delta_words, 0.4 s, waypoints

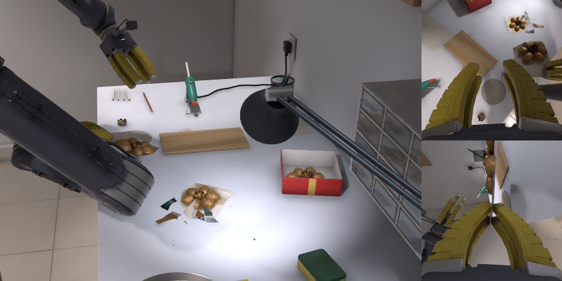R -280 705 1358, 61 22 76, -26 96 -6, 0. L -194 606 1521, 58 68 -45, -54 -9 -84, 45. Camera 805, 0 47 88, 100 0 0

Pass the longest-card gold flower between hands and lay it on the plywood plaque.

R right 13 up 12 near 5 tipaway 4 ccw 1 tipright 1 L left 23 down 18 near 15 tipnear 17 ccw 13 tipleft 4 close 1
